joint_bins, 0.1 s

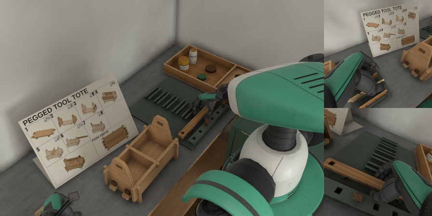R joints 43 80 -77 92 104 -16 -2, 444 -382 34, 0 33 -94, 100 3 1, 40, tips 15 19 124, 21 74 125, 4 73 125, -12 74 122, -28 77 109. L joints 64 90 -80 104 122 -36 -8, 438 336 194, -9 -49 -86, -98 17 0, 20, tips 15 -22 124, 15 -71 125, 6 -44 74, -10 -40 66, -21 -39 60. Torso joints 358. Base. Camera -97 566 1131, 45 -55 -70, -77 -63 0

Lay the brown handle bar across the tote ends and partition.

128 128 128 128 128 128 128 89 129 134 128 128 124 128 128 128 128 128 128 128 128 128 128 128 128 128 128 128 128 128 53 128 128 128 128 128 128 128 128 128 128 128 128 128 128 128 128 128 128 128
